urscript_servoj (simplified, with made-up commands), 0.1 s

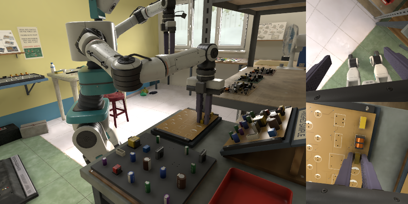R joints 53 63 -49 93 -106 98 -18, 462 -412 896, 0 0 -100, 66 -75 0, 20. L joints 119 17 -96 86 117 -95 69, 439 39 1119, 0 0 -100, 0 -100 0, 128. Torso joints 374. Base. Camera 170 -1041 1217, 14 93 -34, 99 -16 -4
right: servoj([0.9307, 1.1017, -0.8528, 1.6293, -1.8432, 1.7145, -0.3200])
right: rq_move(216)
left: servoj([2.0789, 0.2927, -1.6738, 1.5047, 2.0505, -1.6498, 1.2065])
left: rq_move(0)
set_torso([0.374])
set_base([0.000, 0.000, 0.0000])

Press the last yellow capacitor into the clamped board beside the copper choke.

right: servoj([0.9309, 1.1019, -0.8523, 1.6289, -1.8422, 1.7147, -0.3206])
right: rq_move(206)
set_base([0.000, 0.000, 0.0004])
